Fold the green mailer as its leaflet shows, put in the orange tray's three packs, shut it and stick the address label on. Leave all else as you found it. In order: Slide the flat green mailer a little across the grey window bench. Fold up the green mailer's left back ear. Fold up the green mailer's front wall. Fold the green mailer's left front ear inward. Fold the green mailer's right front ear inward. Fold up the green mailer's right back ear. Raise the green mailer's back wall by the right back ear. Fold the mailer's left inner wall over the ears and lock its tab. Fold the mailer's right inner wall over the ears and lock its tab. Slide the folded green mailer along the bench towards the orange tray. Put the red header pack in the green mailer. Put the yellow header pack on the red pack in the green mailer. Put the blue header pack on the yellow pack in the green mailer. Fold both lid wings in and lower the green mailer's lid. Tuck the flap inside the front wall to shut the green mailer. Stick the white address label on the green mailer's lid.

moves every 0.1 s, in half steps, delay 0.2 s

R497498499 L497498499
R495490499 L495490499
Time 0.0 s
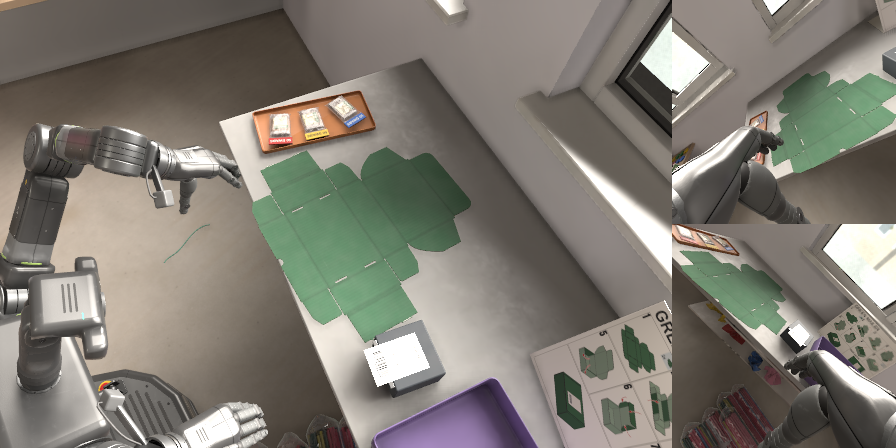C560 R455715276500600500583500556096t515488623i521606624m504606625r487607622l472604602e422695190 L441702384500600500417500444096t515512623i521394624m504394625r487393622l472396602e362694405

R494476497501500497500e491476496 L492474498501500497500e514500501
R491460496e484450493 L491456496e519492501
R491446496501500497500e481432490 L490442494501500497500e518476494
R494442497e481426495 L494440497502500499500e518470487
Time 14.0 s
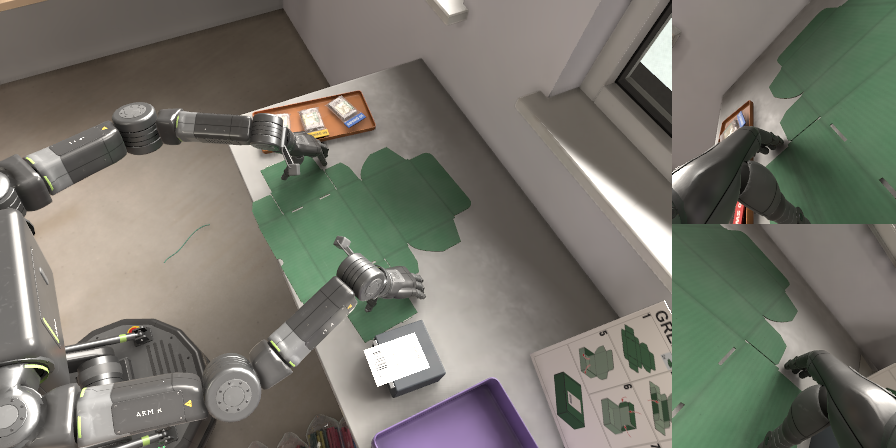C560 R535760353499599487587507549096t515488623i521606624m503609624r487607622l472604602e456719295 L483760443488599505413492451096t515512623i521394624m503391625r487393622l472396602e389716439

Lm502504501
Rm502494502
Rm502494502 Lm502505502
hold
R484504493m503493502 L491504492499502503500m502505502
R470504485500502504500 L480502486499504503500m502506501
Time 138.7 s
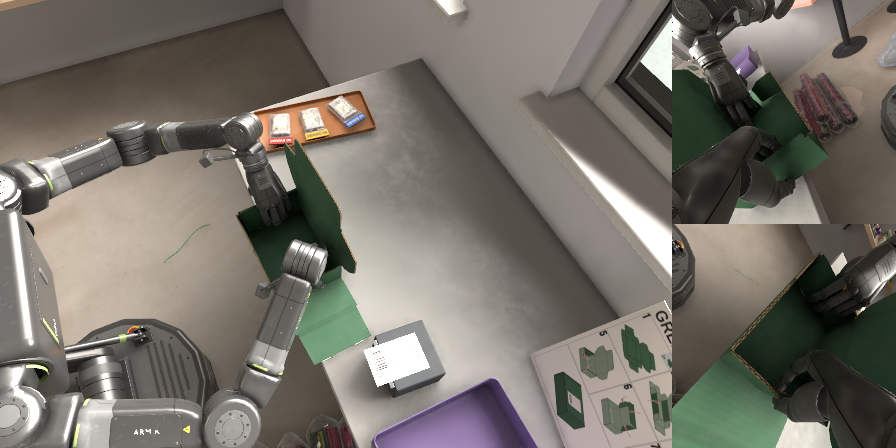C560 R495757360539590482464533587039t519544624i522557622m499641612r484633608l472600605e457723281 L460758407500600500455500589022t514466624i521429625m504429625r487430621l473430609e380731441

Lt500501501i500501500m500499500
Li500505500m501499500
Li500506500
Li500505500
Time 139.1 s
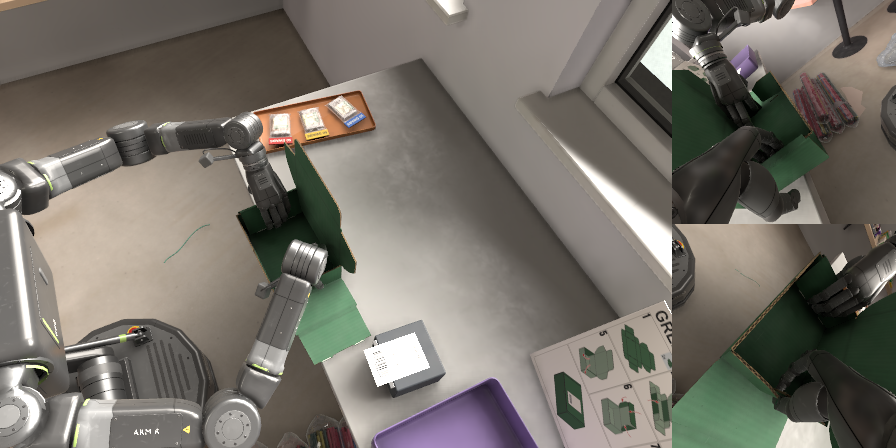C560 R495757360539590481464533587039t519544624i522557622m499641612r484633608l472600605e457723282 L460758407500600500455500589047t515481624i521418625m504420625r487422621l473425609e380731441

Li500505500m500501500
Li500505500m500502500r500502500
Li499505500m500504500r500503500
Lm500504500r500504500
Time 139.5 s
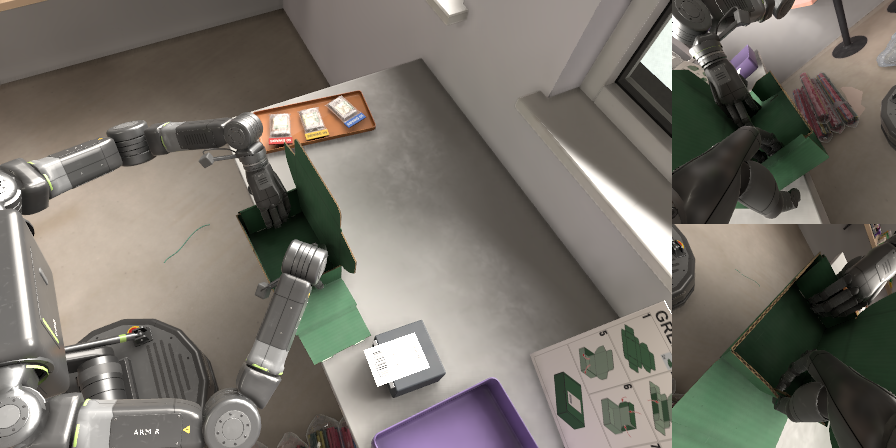C560 R495757360539590481464533587039t519544624i522557622m499641612r484633608l472600605e457723282 L461758407500600500455500589044t515480625i521423625m505420625r487422621l473425609e380731441

Lm500505500
Li500503500
hold
L505496504503502485500
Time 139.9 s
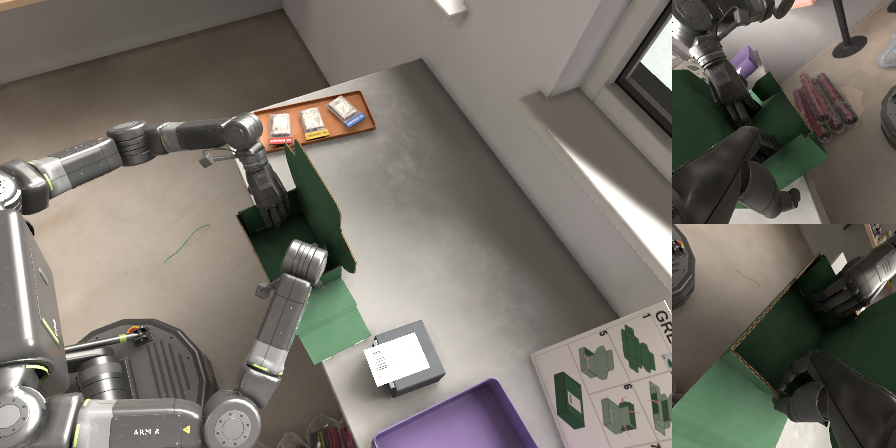C560 R495757360539590481464533587039t519544624i522557622m499641612r484633608l472600605e457723282 L460758407500600500455500589040t515480625i521426626m504425625r487426621l473425609e380731441

L509492508507502468500m499501500
L511492512509504460500
L513492514510504457500
L514492513510504457500i500501499e459518517
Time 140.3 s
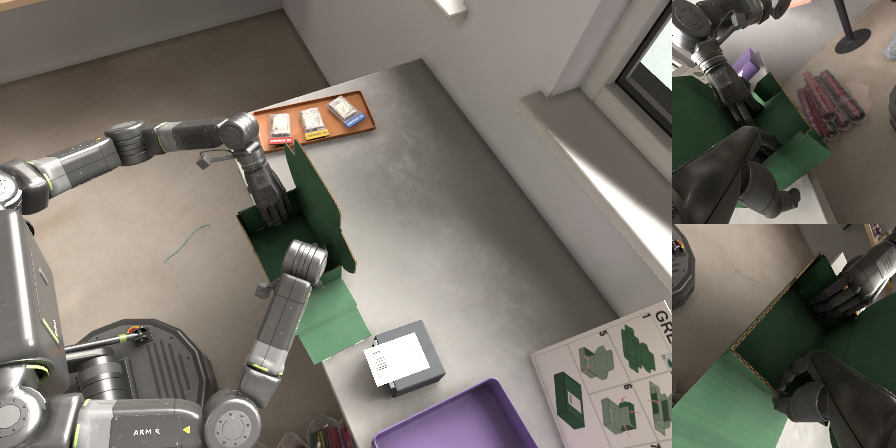C560 R495757360539590482464533587039t519544624i522557622m499641612r484633608l472600605e457723282 L462757408511599502456503590038t515480625i521427626m504426625r487426621l473425609e377733442

L514492513508504458500
L514494513508504458500
L514494513508502458500i500501500
L509496508506502471500i500501500
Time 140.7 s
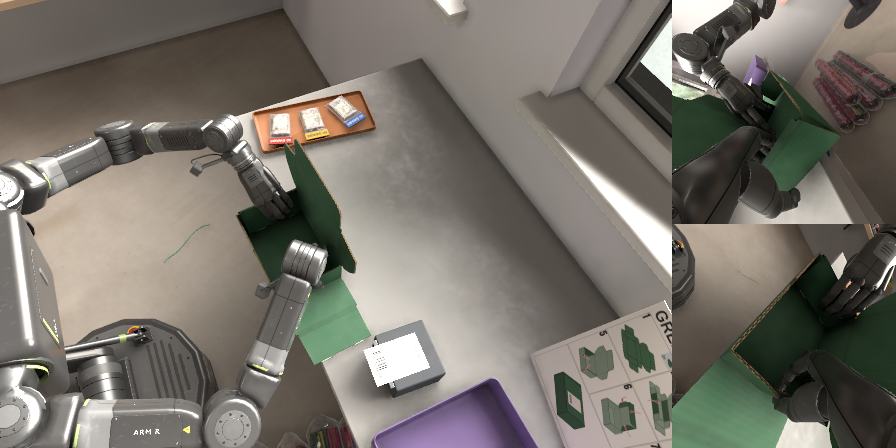C560 R495757360539590482464533587039t519544624i522557622m499641612r484633608l472600605e457723282 L466755410540591508460510591038t515480625i521426625m504427625r487426621l473425609e369737446

hold
Li500501500
hold
hold
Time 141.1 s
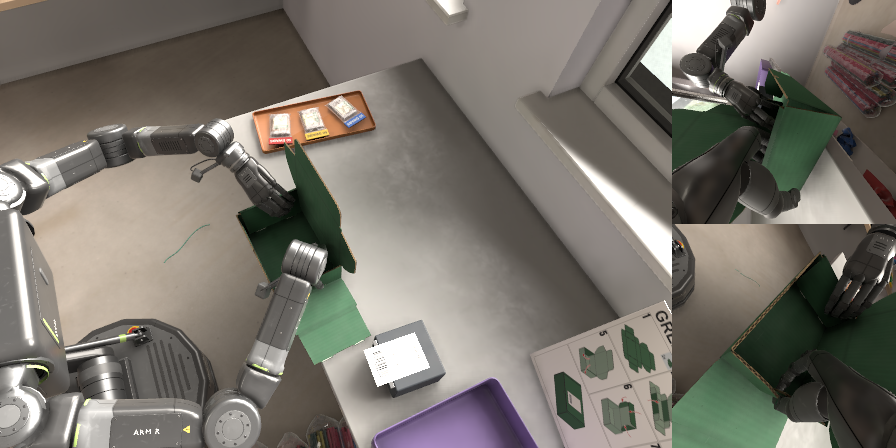C560 R495757360539590481464533587039t519544624i522557622m499641612r484633608l472600605e457723281 L469754412559580510465514592039t515480625i521425625m504427625r487426621l473425609e363740446

hold
Lt500497500i500501500m500503500r500501500l500502500
L501502497t500494500i501500500m500505500r500504500l500504500
Li500499500m500506500l500504500
L501504497t500494500i499500500m501501500r500504500l500505500
L501504497t500495500i499500500r500504500l500505500
Lt500495500r500504500l500505500
